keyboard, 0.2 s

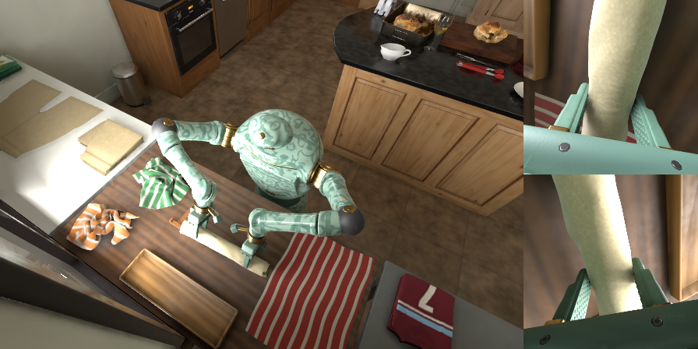R -231 1034 455, -19 92 -34, -45 -39 -80, 47. L -28 1041 342, -20 92 -34, 46 39 79, 48. Base. Camera 1920, 1 81 58, 100 -2 0

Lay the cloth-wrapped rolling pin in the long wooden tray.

R> a8 r11 s12 k1 x9 L> a7 r11 s13 x10
